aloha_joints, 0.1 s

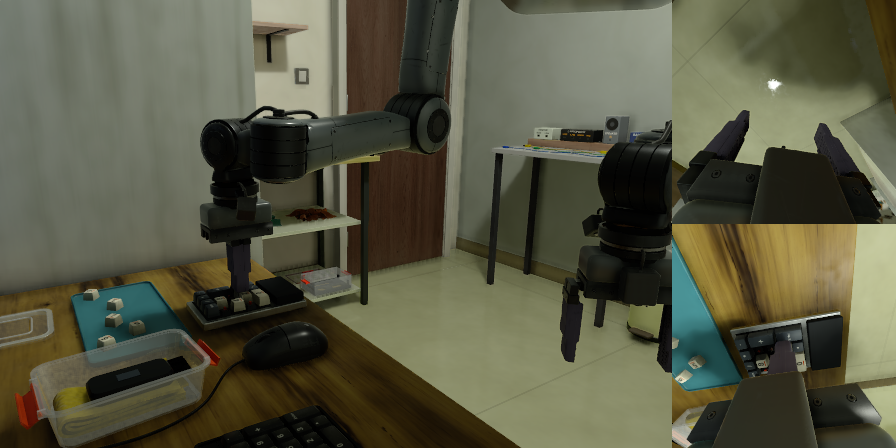R joints -4 2 35 93 70 -94 31, 255 -517 42, 0 0 -100, -70 71 0, 0. L joints -1 1 -44 90 8 -88 36, 321 -13 19, 0 0 -100, 0 -100 0, 94. Torso joints 517. Base. Camera 910 -208 308, -94 -23 -24, -23 97 -1
[-0.025, 0.018, -0.765, 1.571, 0.136, -1.540, 0.628, 1.00, -0.064, 0.030, 0.616, 1.626, 1.213, -1.633, 0.534, 0.00, 0.517, 0.000, 0.000, 0.000]

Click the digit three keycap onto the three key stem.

[-0.028, 0.024, -0.764, 1.584, 0.137, -1.548, 0.628, 1.00, -0.045, -0.003, 0.651, 1.615, 1.204, -1.595, 0.511, 0.00, 0.515, 0.000, 0.000, 0.000]
